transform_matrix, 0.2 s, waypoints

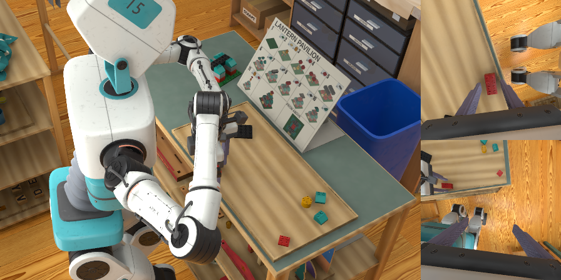R 240 -259 1063, 0 0 -100, 0 -100 0, 128. L 353 43 793, 0 0 -100, -100 -8 0, 55. Base. Camera -18 -1163 2146, 20 68 -70, 97 -25 3
right matrix: 1.000 -0.001 0.000 0.240 -0.001 -1.000 0.001 -0.259 0.000 -0.001 -1.000 1.063; gripper: 0.128
left matrix: 0.084 -0.996 0.003 0.353 -0.996 -0.084 -0.001 0.043 0.001 -0.003 -1.000 0.793; gripper: 0.055
base: 0.000 0.000 0.000

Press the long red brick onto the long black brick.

right matrix: 1.000 -0.001 -0.001 0.240 -0.001 -1.000 0.001 -0.259 -0.001 -0.001 -1.000 1.063
left matrix: 0.080 -0.997 0.003 0.352 -0.997 -0.080 -0.001 0.043 0.001 -0.003 -1.000 0.781; gripper: 0.050
